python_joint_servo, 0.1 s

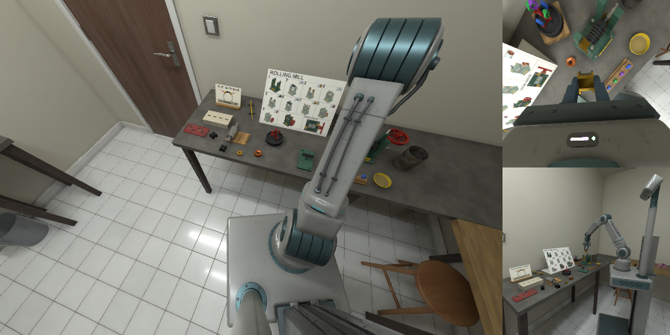R joints 21 29 -20 97 2 40 -150, 505 -371 1054, 11 -28 -95, -94 -35 -1, 28. Torso joints 568. Base. Camera -7 145 1565, 53 -4 -85, -8 -100 0
arm.servo_j([0.375, 0.511, -0.351, 1.690, 0.029, 0.698, -2.611])
arm.gripper.move(0.028)
torso.move(0.568)
base.move(0.000, 0.000, 0.000)

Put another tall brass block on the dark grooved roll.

arm.servo_j([0.375, 0.507, -0.352, 1.693, 0.028, 0.698, -2.612])
arm.gripper.move(0.001)
base.move(0.037, -0.002, -0.107)
